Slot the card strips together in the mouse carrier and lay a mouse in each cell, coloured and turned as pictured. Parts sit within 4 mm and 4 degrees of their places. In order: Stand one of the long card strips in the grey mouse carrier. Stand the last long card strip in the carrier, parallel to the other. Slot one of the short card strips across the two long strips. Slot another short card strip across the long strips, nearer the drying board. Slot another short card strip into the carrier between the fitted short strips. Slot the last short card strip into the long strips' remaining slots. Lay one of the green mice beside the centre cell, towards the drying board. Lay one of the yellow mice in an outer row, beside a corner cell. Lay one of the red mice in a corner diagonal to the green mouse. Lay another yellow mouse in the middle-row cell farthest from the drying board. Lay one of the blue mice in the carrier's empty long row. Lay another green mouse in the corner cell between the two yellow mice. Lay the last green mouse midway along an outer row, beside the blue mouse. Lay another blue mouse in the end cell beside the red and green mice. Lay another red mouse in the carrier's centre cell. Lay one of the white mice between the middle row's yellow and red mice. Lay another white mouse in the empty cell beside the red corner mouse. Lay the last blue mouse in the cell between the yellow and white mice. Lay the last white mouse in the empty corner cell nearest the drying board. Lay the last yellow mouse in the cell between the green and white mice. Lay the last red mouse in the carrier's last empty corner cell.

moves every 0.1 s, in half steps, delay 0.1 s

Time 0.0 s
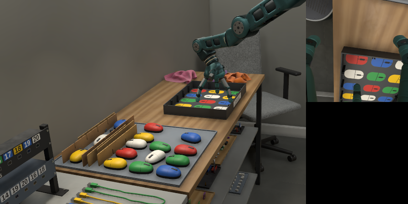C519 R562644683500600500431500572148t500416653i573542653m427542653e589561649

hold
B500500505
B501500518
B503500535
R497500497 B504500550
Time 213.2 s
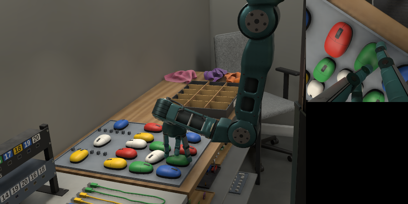C519 R514662587509597523460525412072t500527642i547527663m456526664e562623535

hold
hold
R500506500t500490506
R500498500
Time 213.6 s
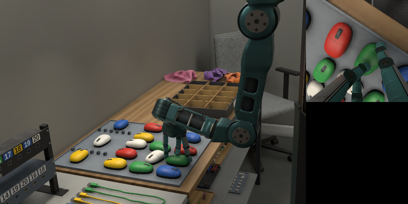C519 R514662587509597523460525412069t500522645i546527663m455526664e562623536

R500484500t500490505
R499470498498500501500t500490505
R493478485483502507500t500490504i493497500m509496500
R489496474467502515500t500490504i498499500m504498500
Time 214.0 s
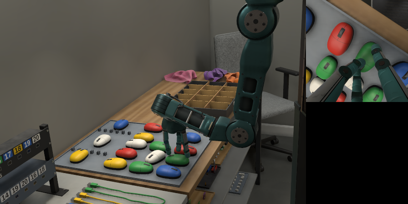C519 R514658587509597521460522411043t500509652i536521664m466519664e561623536

R488504468457504518500t500489504
R486506471459504517500t500489503
R490502482475502512500t500489503
R498500492t500489503
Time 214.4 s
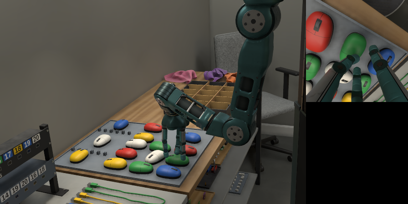C519 R510659580496600493457492410036t500496656i533519664m468518664e559623538

Rt500489502
Rt500489502
Rt500489501
Rt500489501
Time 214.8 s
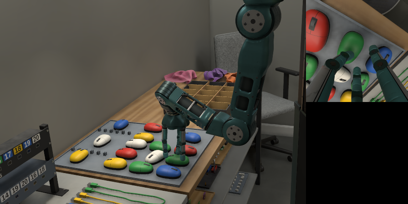C519 R510659579495599491457490410045t500482659i533519664m468518664e559623539

R500502500t500489500
R500504500t500489500
Rt500489500
Rt500489499
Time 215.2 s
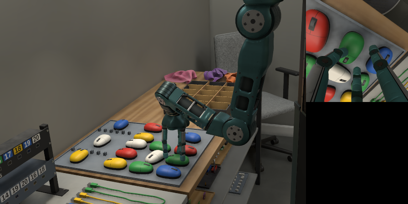C519 R510659579495599491457490410054t500469660i533519664m468518664e559623538

Rt500489499
Rt500489498
Rt500491497
Rt500492496
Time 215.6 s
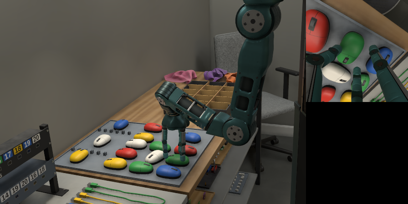C519 R510659579495599491457490410063t500455658i533519664m468518664e559623538

Rt500493496
Rt500496496
hold
Rt500500499
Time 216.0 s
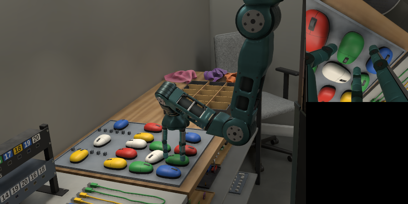C519 R510659579495599491457490410068t500448653i533519664m468518664e559623538

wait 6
R500498500
hold
hold
hold
R499508504
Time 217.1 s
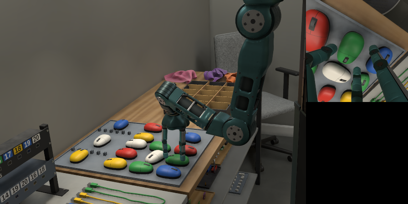C519 R510659579495599491457490410068t500448653i533519664m468518664e559623538

R501518508
R500526506
R501530502
R500526500
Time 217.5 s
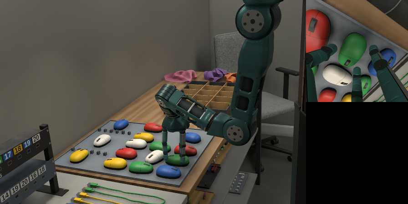C519 R510663580496599491457490410068t500448653i533519664m468518664e560623538

R500520500
hold
R500504500
hold
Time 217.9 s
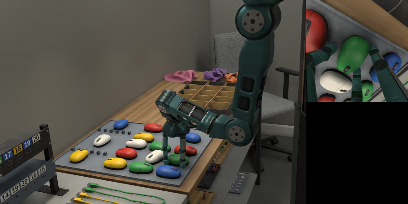C519 R510667580495599491457490410068t500448653i533519664m468518664e561623538

hold
Rt500511500
Rt500513502
Rt500507504
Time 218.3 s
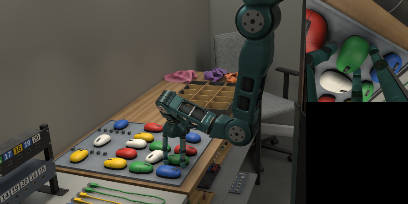C519 R510667580495599491457490410065t500453653i533519664m468518664e561623538

Rt500508504
R500500500499500498500t500508503
Rt500509503
Rt500510502m502499500
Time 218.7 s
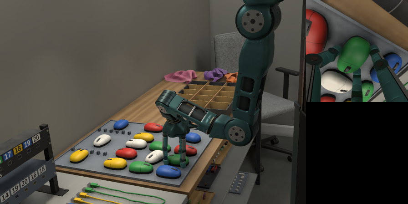C519 R510667581496600491457490410063t500458658i534520664m467519664e561623538

Rt500512500i501501500
Ri500501500m503499500
Rt500511499i499500500m505498500
hold
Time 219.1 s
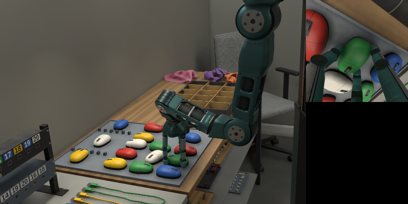C519 R510667581496600491457491410064t500460660i535520664m466520664e561623538

hold
R499494498
R499484498
R500472500
R501462502
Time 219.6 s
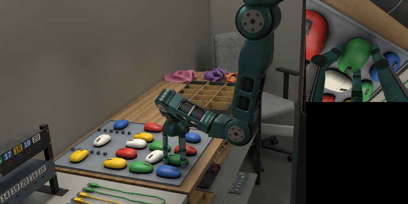C519 R510665580496600491457490410064t500460660i535520664m466520664e560623538

R501458502
R500462500
R500478500
hold
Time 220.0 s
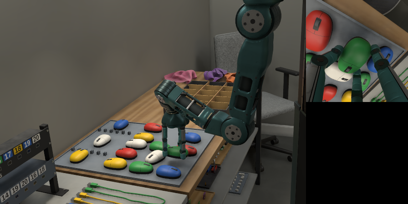C519 R510657580496600491457490410064t500460660i535520664m466520664e558623539

hold
hold
R500496500
R500484500e500486500
R500476500e502474499
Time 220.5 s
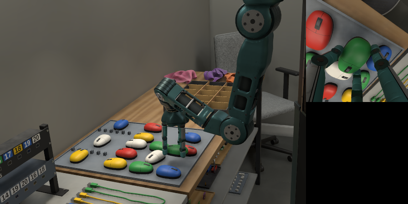C519 R510656580496600491457490410064t500460660i535520664m466520664e558622540

R500480500e502476499
R500492500
R500498500
hold
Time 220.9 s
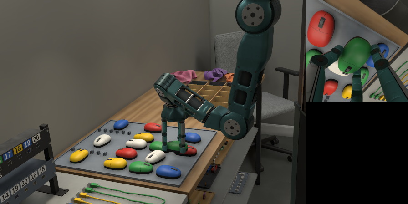C519 R510652580496600491457490410064t500460660i535520664m466520664e558618540

hold
B500500501
B498500508
B495500519
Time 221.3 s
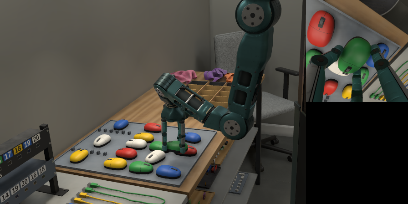C519 R510652580496600491457490410064t500460660i535520664m466520664e558618540

B491500533
R501498497 B488500545
B485499556
B483499564
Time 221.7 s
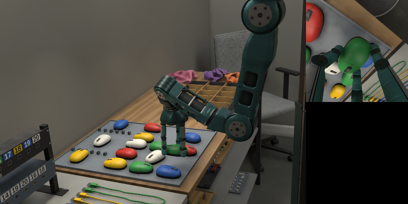C519 R510652571497600491467490406064t500460660i535520664m466520664e561618537

B481499570
R500500500 B480499573
R500500500500498500500 B480499576
B480498576
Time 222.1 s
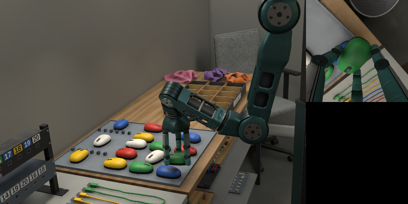C519 R511652553499600490488490401064t500460660i535520664m466520664e568618531

B480498573
B482499566
B484499559
B486499551
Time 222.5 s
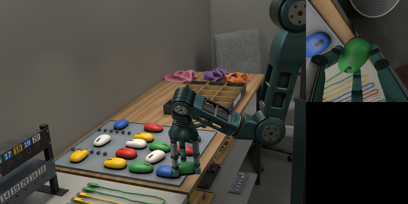C519 R517652536501600490510490401064t500460660i535520664m466520664e577618526

B489499540
B493499527
B496500514
R498500501500502500500 B496500501
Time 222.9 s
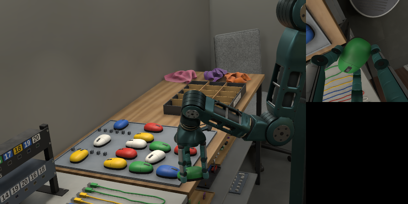C519 R521652528502600491521490403064t500460660i535520664m466520664e583618525

B491500488
B481500475
R504498505 B470501463
B461501452
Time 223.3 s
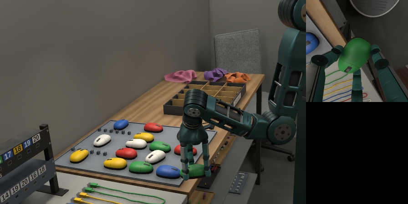C519 R524653535502600491515491402064t500460660i535520664m466520664e586618528

R506496506 B453502443
B447503435
B441504429
B438504425
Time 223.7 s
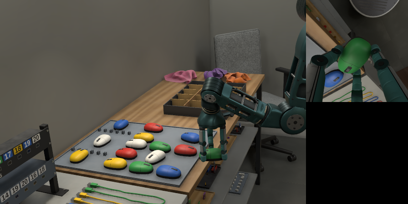C519 R544652563500600490497490401064t500460660i535520664m466520664e602618543

B436504424
B436505423
B438505425
B442504431
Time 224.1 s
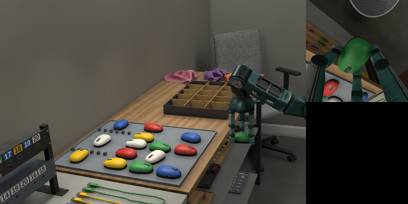C519 R577652593498600490474490404064t500460660i535520664m466520664e627618560

B447503439
B454503445
B462502454
B470502466
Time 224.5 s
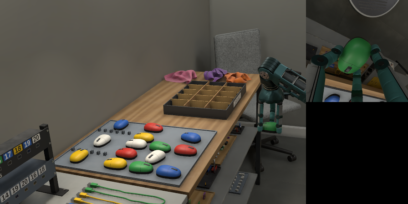C519 R607652610496600491457490410064t500460660i535520664m466520664e652618569

B480501478
B491501490
R495502497 B502501494
R493502498 B512501486
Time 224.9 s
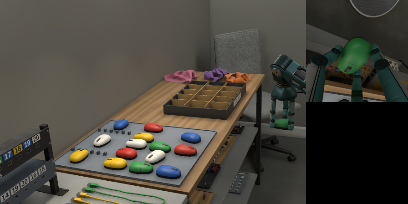C519 R617652614495599491452490413064t500460660i535520664m466520664e662618571

B522500472
B533500457
B542499447
R497502503 B549498437
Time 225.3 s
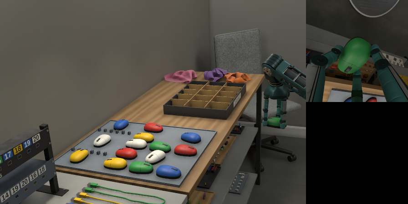C519 R611652621495600492445490417064t500460660i535520664m466520664e654618574

B555497429
B560496424
B564495421
B565495420
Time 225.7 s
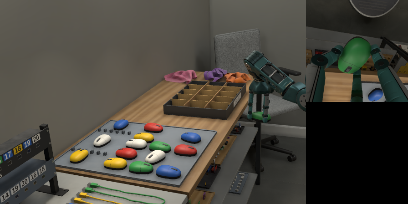C519 R599652645493600493427490432064t500460660i535520664m466520664e628618590

B565495422
B563495424
B559495428
B554495436
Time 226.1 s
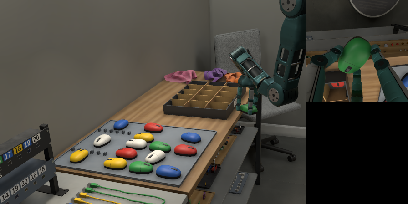C519 R594652667492600495415490449064t500460660i535520664m466520664e614618604

B547496446
B539497457
B529498468
B519498480
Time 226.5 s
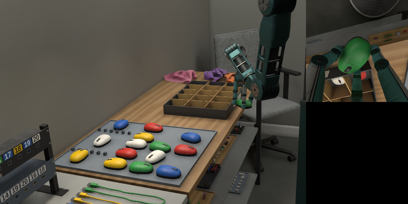C519 R594652685491600496408490463064t500460660i535520664m466520664e602618621

B509498492
R501496496
hold
hold
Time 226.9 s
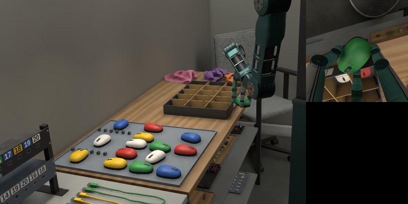C519 R593652688491600496407490465064t500460660i535520664m466520664e599618626

hold
hold
R481494519502490499500 B500500500
R463486535503478497500
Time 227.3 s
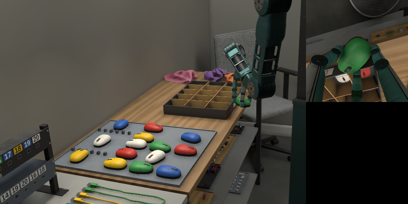C519 R593652688491600496407490464064t500460660i535520664m466520664e599618626

R447482551505468496500
R434478561507462496500
R424474571506458494500
R419472575506456494500
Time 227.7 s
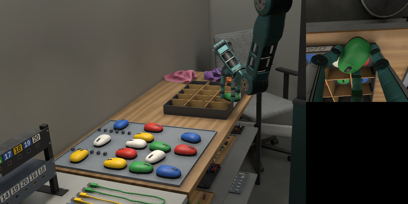C519 R580648700495600498419495442064t500460660i535520664m466520664e594616634

R418472577508454493500
R419472575508454493500
R423472569508458493500
R430474565506462494500
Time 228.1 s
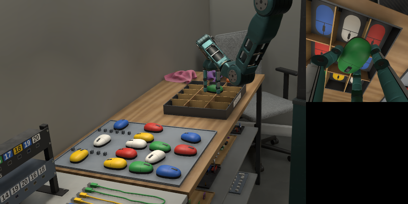C519 R563642717501600502443503418064t500460660i535520664m466520664e584609646

R443478552506468494500
R456484539505476496500
R476492523504486499500
R494496506
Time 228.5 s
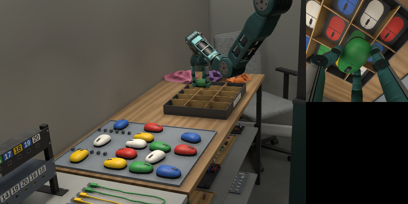C519 R551638728505600507463508407064t500460660i535520664m466520664e575602655

hold
hold
hold
R501510502e500510500
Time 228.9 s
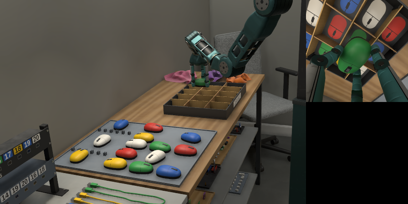C519 R551637728505600507463508407064t500460660i535520664m466520664e576602654

R500526500e500526500
R500540500e500540500
R500548500e502544499
R500548500e502544499
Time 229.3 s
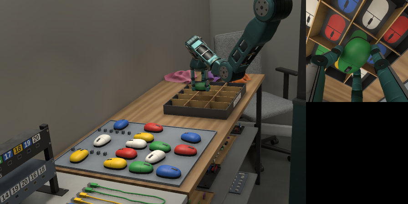C519 R551644728505600507463508407064t500460660i535520664m466520664e576607654

R500540500e500542500
R500524500e499534503
hold
hold
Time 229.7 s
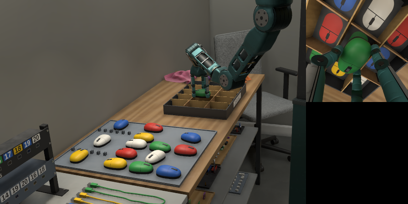C519 R551652728505600507463508407064t500460660i535520664m466520664e576616654

hold
hold
hold
R501510497t500506499m503498500
R503518497
